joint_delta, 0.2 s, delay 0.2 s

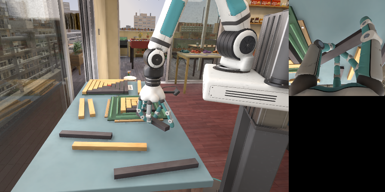R joints -32 22 138 1 20 -26, 354 184 74, 0 0 -100, 54 84 0, 25, tips 0 -21 146, 89 -29 145, 11 17 145, -11 17 145, -95 -31 143. Torso joints 733. Base. Camera 193 819 424, 27 -89 -36, -95 -30 3

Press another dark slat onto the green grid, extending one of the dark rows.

R584508486495503242485t500514493i500500500m499490495r502489495l496498497 B500500500
